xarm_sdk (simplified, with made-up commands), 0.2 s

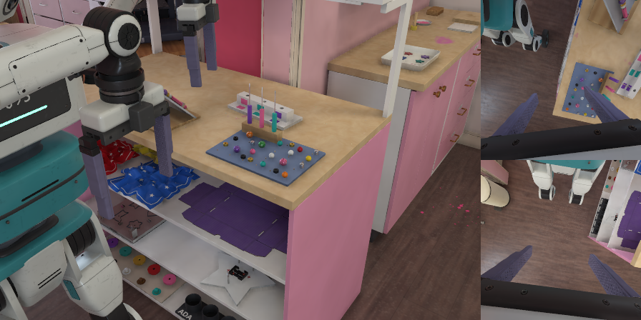R 370 36 236, 0 0 -100, 0 100 0, 128. L 212 431 277, 5 1 -100, -31 95 -1, 104. Base. Camera 853 -380 665, -47 71 -52, 84 55 -1
right.set_servo_cartesian([370.3, 36.1, 235.5, 179.9, 0.0, 180.0])
right.set_gripper_position(850)
left.set_servo_cartesian([211.8, 430.7, 277.0, -179.5, 3.1, -161.9])
left.set_gripper_position(691)
base.move(0.0, 0.0, 0.0)

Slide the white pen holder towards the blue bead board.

right.set_servo_cartesian([370.6, 36.7, 235.3, 180.0, 0.0, 180.0])
left.set_servo_cartesian([205.5, 486.0, 262.0, -180.0, 4.8, -155.0])
base.move(0.2, 0.1, 0.0)
